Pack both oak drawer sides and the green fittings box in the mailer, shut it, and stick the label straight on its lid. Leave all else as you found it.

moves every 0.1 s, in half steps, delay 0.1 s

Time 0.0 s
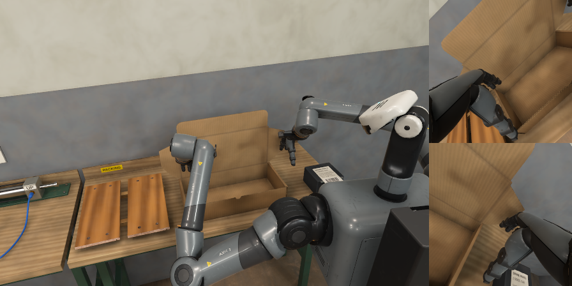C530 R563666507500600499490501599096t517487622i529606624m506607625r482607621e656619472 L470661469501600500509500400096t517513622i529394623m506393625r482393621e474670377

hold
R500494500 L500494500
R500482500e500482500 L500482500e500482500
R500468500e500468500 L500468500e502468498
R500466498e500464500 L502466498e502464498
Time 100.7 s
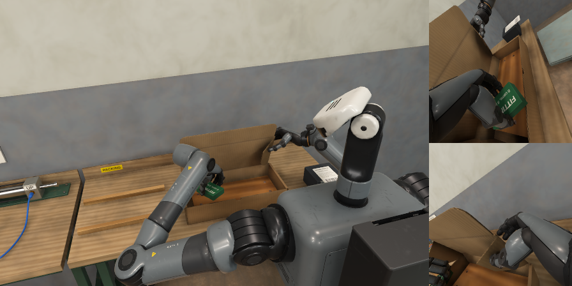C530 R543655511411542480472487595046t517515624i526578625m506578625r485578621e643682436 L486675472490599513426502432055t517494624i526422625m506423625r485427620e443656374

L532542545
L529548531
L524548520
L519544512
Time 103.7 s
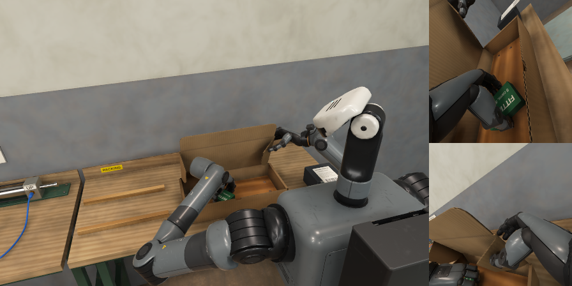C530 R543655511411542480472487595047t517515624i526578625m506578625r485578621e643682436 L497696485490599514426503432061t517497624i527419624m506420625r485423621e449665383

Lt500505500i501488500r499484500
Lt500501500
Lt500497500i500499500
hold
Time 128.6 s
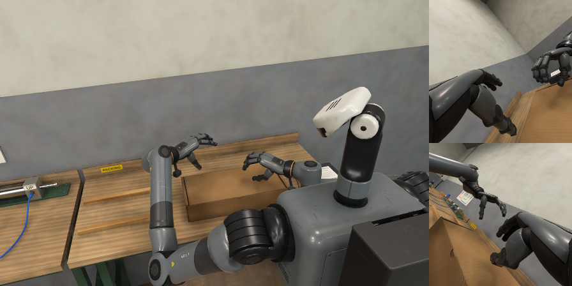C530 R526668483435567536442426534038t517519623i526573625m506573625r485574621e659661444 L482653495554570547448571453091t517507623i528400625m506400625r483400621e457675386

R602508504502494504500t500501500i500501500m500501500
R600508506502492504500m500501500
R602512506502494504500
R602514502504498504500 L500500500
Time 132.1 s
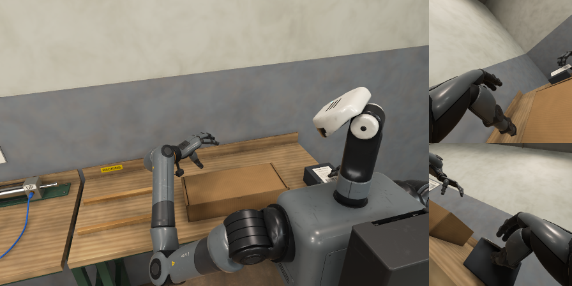C530 R608687489438544566471410533037t517521623i526573625m506573625r485574621e658683366 L483653495553570547448571453091t517507623i528400625m506400625r483400621e457675386

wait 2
R500500500
hold
Rt500504500i500495500m500495500r500495500
hold
Rt500504500i500495500m500495500r500495500
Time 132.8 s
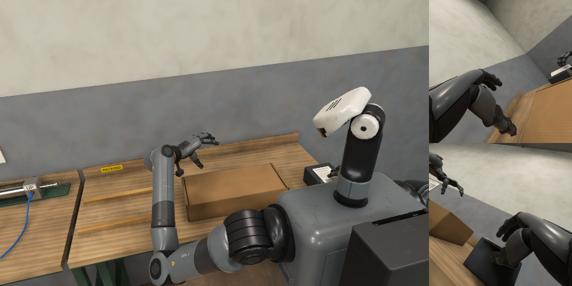C530 R607687489438544566471410533032t517522623i526571625m506571625r485571621e658683367 L483653495553570547448571453091t517507623i528400625m506400625r483400621e457675386

Rt500503500i500495500m500495500r500495500
Rt500503500i500495500m500495500r500495500
Rt500503500i500495500m500495500r500495500
Rt500504500i500495500m500495500r500495500
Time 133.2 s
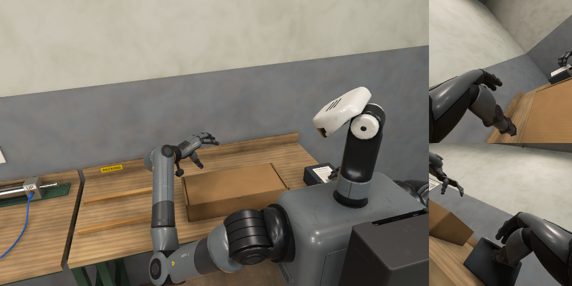C530 R607687489438544566471410533022t517526623i525565625m506565625r486565621e658683367 L483653495553570547448571453091t517507623i528400625m506400625r483400621e457675386

Ri500495500m500495500r500495500
Rt500504500i499495500m500495500r500495500
Rt499504500i499494500m500495500r500494500
Rt499504500i499494500m500495500r500494500
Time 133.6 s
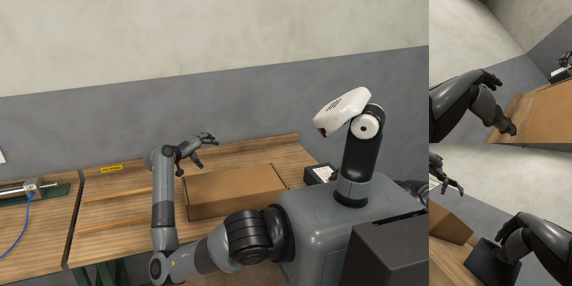C530 R607687489438544566471410533012t517530623i525559625m506558625r486559621e658683367 L483653495553570547448571453091t517507623i528400625m506400625r483400621e457675386

Rt500504500i499494500m500495500r501494500
Rt500504500i500495500m500495500
Rt500505500
R500498500t500503500i500498499m500499499
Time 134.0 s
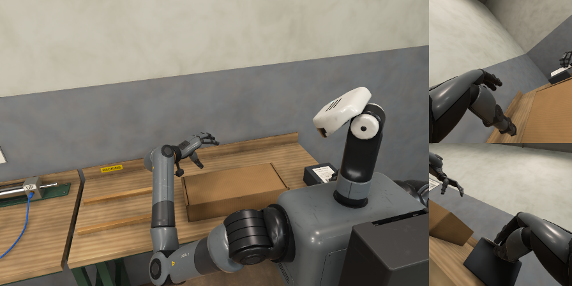C530 R607687489438544566471410533002t517535624i524553626m506553625r487552621e658683367 L483653495553570547448571453091t517507623i528400625m506400625r483400621e457675386

R500492502t501504498i500495498m500498498r500495500
R500484504t501509497i499492497m500497498
R498474504t501512496i499491497m500496499
R497466506
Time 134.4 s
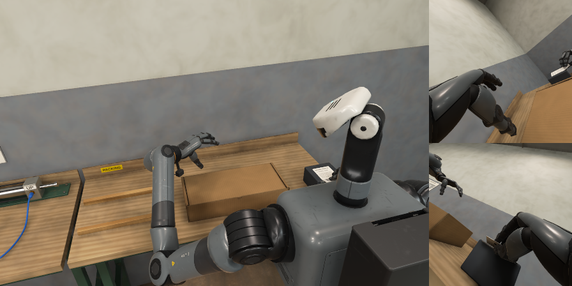C530 R607685490438544566471410533000t517537623i524551625m506550623r487548621e659683367 L483653495553570547448571453091t517507623i528400625m506400625r483400621e457675386

R497458508i499490496m500498499
R497454512t501512496m500498499
R497450514i499492497m500496498
R496450516m500495498
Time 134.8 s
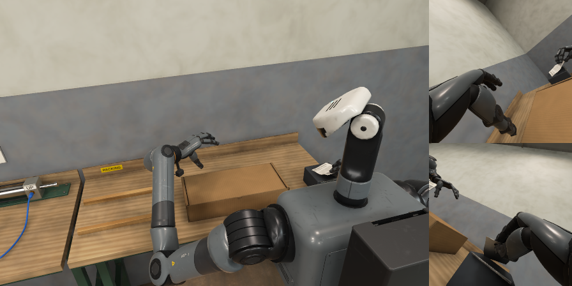C530 R607676492439544566471410533000t516538623i524550624m506551624r487547621e662681369 L483653495553570547448571453091t517507623i528400625m506400625r483400621e457675386

R496452516
R497460514t502511497
R499472510
R500484504
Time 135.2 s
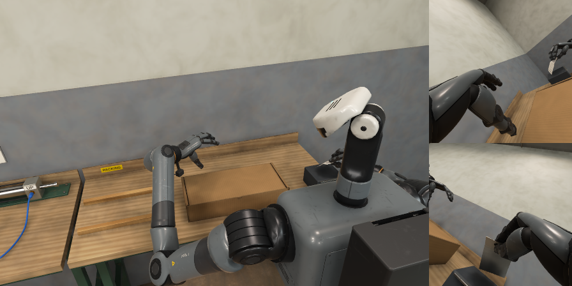C530 R606666495438544566471410533000t516538623i524550625m506551624r487547621e667679375 L483653495553570547448571453091t517507623i528400625m506400625r483400621e457675386

hold
hold
hold
hold
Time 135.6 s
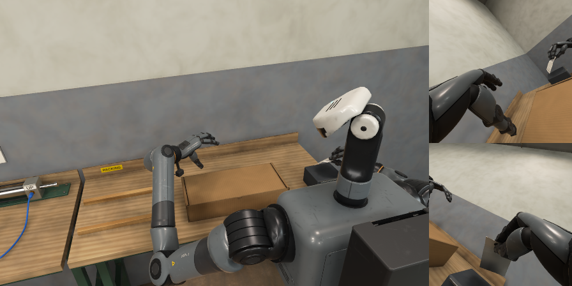C530 R606665495438544566471410533000t516538623i524550625m506551625r487547621e668678376 L483653495553570547448571453091t517507623i528400625m506400625r483400621e457675386

Rm500494497
R502502500
hold
hold
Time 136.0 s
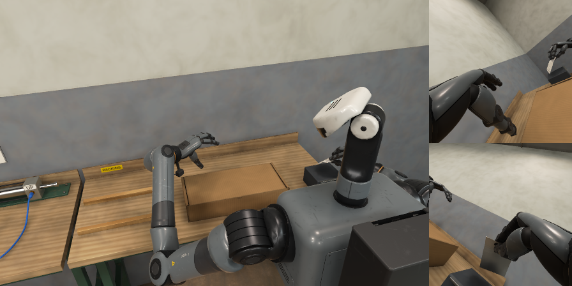C530 R606665495439544566471410533000t516538623i524550625m506550624r487547621e668678375 L483653495553570547448571453091t517507623i528400625m506400625r483400621e457675386

hold
Re492508499
Re486514499
Re482516500
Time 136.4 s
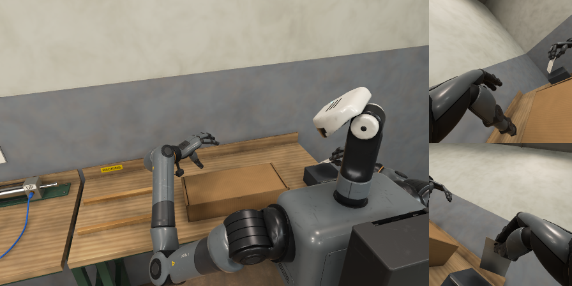C530 R606665495439544566471410533000t516538623i524550625m506550624r487547621e667679375 L483653495553570547448571453091t517507623i528400625m506400625r483400621e457675386

R492498501 L502500502
R478498500 L506502503
R456500500 L513504507
R432498499500502500500 L519506510
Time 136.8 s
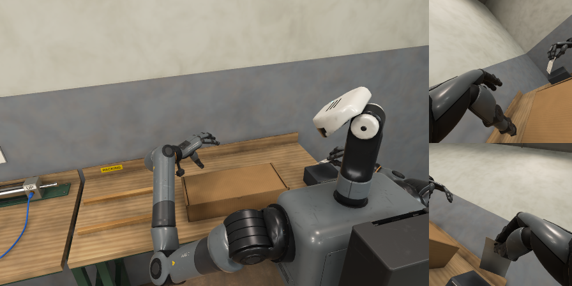C530 R603665495439544566471410533000t516538623i524550625m506550624r487547621e665681376 L484653496553570547448571453091t517507623i528400625m506400625r483400621e457675386

R412496500i499493497m500494496 L523506512
R402496499 L525506514e501500506
R400494498 L529508515502500500500
R400496498500502500500 L527508513
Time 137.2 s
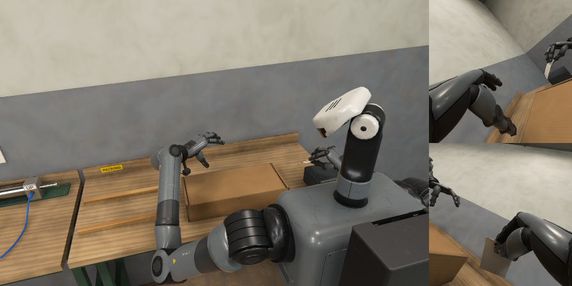C530 R583664495439544566471410533000t517538623i524550625m506550624r487547621e662685382 L489655499553570547448571453091t517507623i528400625m506400625r483400621e458676388

R398496498 L529508513
R398496498502500500500 L527506515
R398496500 L527508515
R398496500e456520562 L527508513
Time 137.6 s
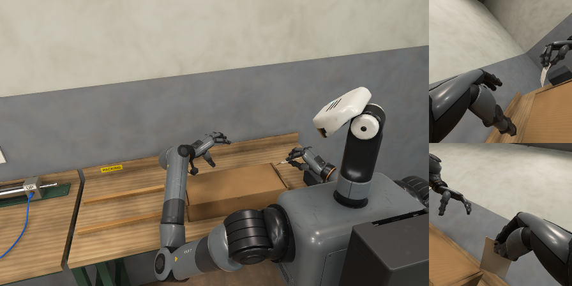C530 R561663495439543567472410532000t517538623i524550625m506550624r487547621e654691393 L495656502553570548448571454091t517507623i528400625m506400625r483400621e460677390

R398498496500502500500e450518557 L529508513
R400504492500502500500e438520542 L527506515
R401508486 L527508513
R401510482 L527508513
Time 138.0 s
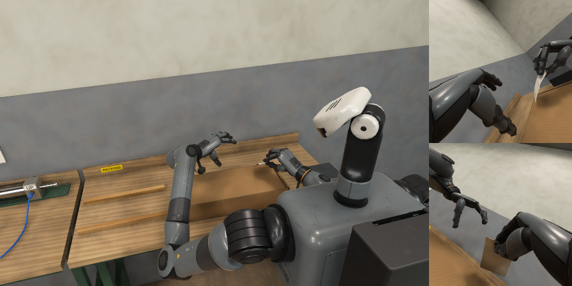C530 R541663494440543568472410533000t517538623i524550625m506550624r487547621e642696404 L501658505553570548448572454091t517507623i528400625m506400625r483400621e462677392

R411514481 L531510513
R426520481e440510494 L533514513
R450526481e470504495 L537520510
R476532482e491502489 L541524510
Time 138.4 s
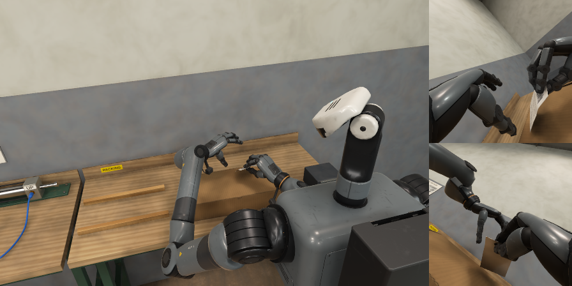C530 R520667490440543568472410532000t517538623i524550625m506550624r487547621e625700404 L508661508553570548448572454091t517507623i528400625m506400625r483400621e464678394

R494536483e509502489 L545528510
R502536484e522498496 L545528508
R503532486i499494498m500493496e526496502 L537528508
R503528490e524496506 L527526507
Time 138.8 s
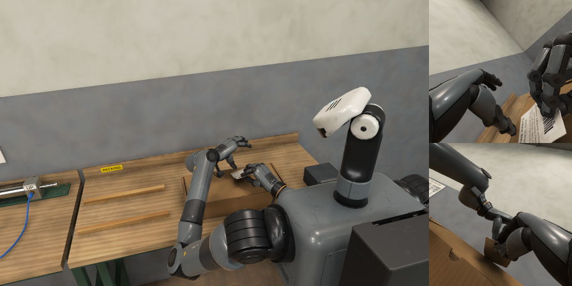C530 R519674486440543568472410532000t517538623i524550625m506550624r487547621e626700402 L518667510554570548448572454091t517507623i528400625m506400625r483400621e468681396

R501522492 L518524504
R500514496 L508520501
R500506498 L502520500
L500518500
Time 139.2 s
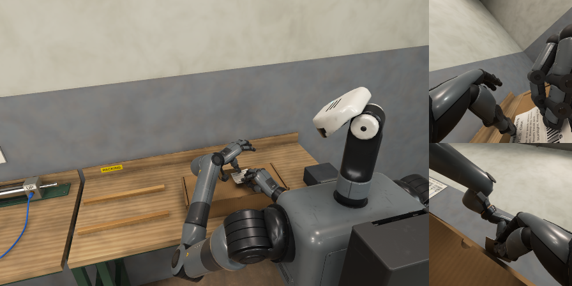C530 R519678485440543568472410532000t517538623i524550625m506550624r487547621e630699404 L521672511553570548448572454091t517507623i528400625m506400625r483400621e470683395

L500516500
R500500500 L500516500
L500518502
hold
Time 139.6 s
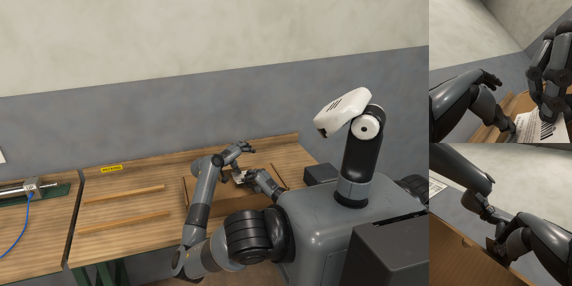C530 R519678484440543568472410532000t517537624i524551625m506548623r487547621e631699404 L521673510553570548448571453087t517504624i528400625m506400625r483400621e470683395

Lt500504499
Lt499506499
hold
Rt501506498i500496499m500498499 L504514504502500498500t499507498
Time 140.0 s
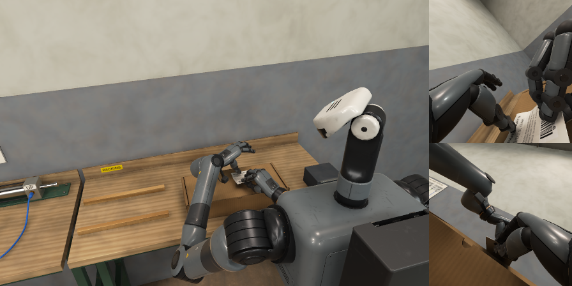C530 R519678484440543568472409532000t517537624i524551625m506548623r487547621e631699404 L521673510553571547447571453086t517503624i528400625m506400625r483400621e470683395

Rt499500500i500501500m500499500 Lt499508498
Rt500499500m500501500r500501500 L502514502t499508498
Rt500499500i500503501m500502500r500502500 Lt499508498
Rt500499500m500503500r500503500 Lt499509498
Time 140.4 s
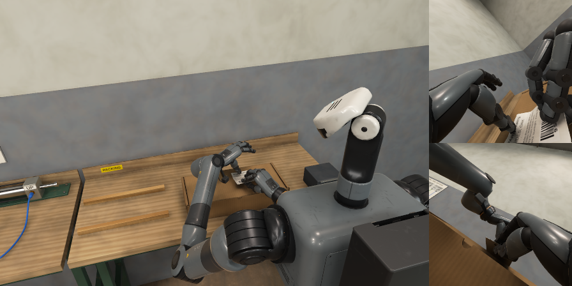C530 R519678484440543568472409532000t516535624i524550625m506549623r487548621e631699404 L521673510553570548447571453087t517503625i528400625m506400625r483400621e470683395

Rt500498499i501508501m500504500r500504500 Lt499510497
Rt500492499i501511500m500511501r499513500
Rt501486499i501515500m500516501r499517500 Lt500510497
Rt501486499i501507498r499513500 Lt500510497
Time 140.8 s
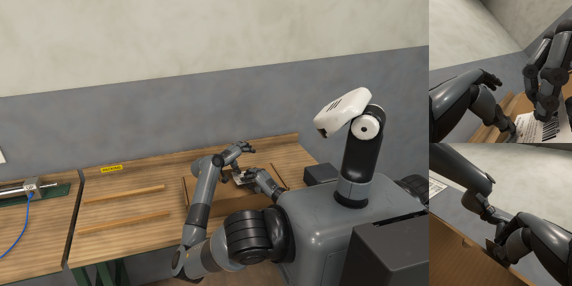C530 R519678484440543568472410532007t516531624i524556626m506554623r487553621e631699404 L521673510553570548447571454088t517504624i528400625m506400625r483400621e470683395

Rt501490499i501508499m500508501r499508500 Lt499511497
Rt501492500
Ri500503500r500502500
Ri500501500
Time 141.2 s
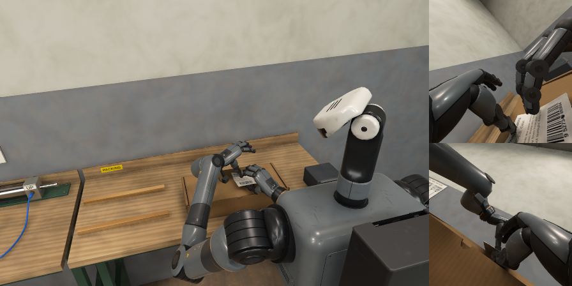C530 R519678485440542568472409532030t517522622i525568625m506568625r486568621e630699404 L521673510553570548448571454089t517505624i528400625m506400625r483400621e470683395

L500514502t499511497
R500504500 Lt499512497
R498502500t500495501 L500512502t499512496
R498500502
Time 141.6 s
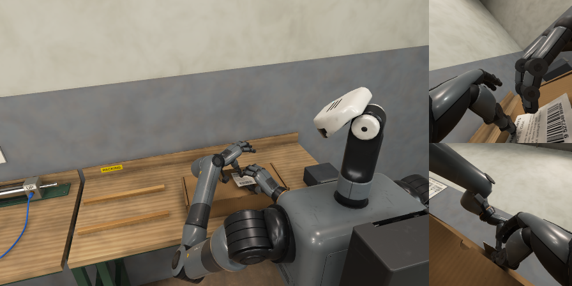C530 R519677484440542568472409532031t517521623i525568625m506568625r486568621e630699404 L521673510553570548448571454089t517505624i528400625m506400625r483400621e470683395

R498500502 L498512502t499512496
R496498502t500498501
R496498502
R496498500t501500501
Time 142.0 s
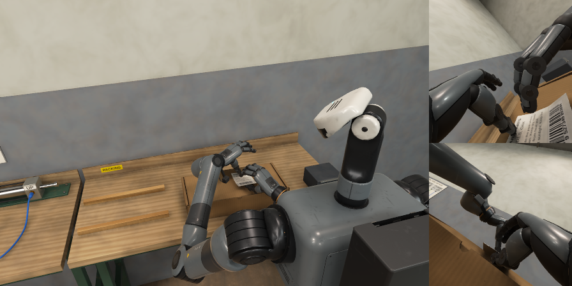C530 R519677484440543568472410532034t516518624i525568625m506568625r486568621e629699403 L521673510553570548448572454090t517506624i528400625m506400625r483400621e470683395

R498498496t501502500 Lt499511496
R499500492t501503500
R499500488t502504500
R502500484
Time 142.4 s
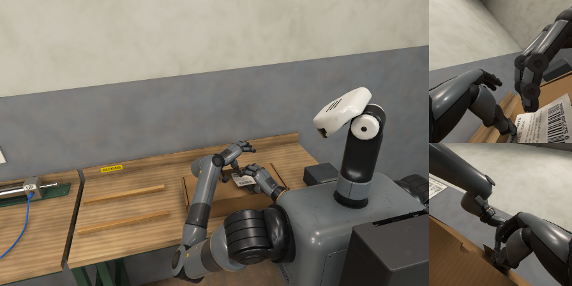C530 R518676484440543568472410532033t516519624i525568625m506568625r486568621e629700402 L521673510553570548448571454091t517507623i528400625m506400625r483400621e470683395

R504498482t503504499
R504498480
R506498480t501502499 Lt496509498
R504502484t499502500
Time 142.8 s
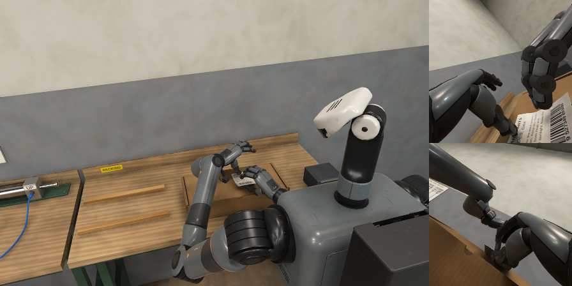C530 R519676480440542568472409532029t518523624i525568625m506568625r486568621e630700400 L521672510553570548448571453092t518508623i528400625m506400625r483400621e470683395

R502500484t499502500 Lt496508498
R502500484
R501500488 Lt496507497
hold
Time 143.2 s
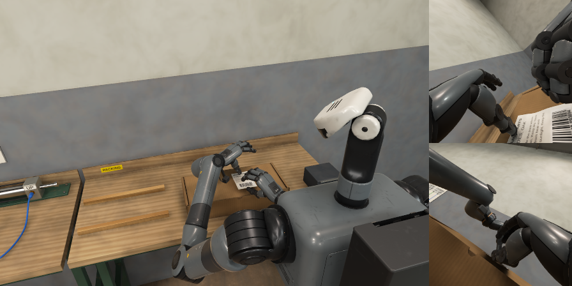C530 R520676476440543568472410532027t517525623i525568625m506568625r486568621e631700396 L521672510553570548448571453091t518508624i528400625m506400625r483400621e470683395

hold
R500504502 Lt496507498
R500502502 Lt496506499
Lt496505499
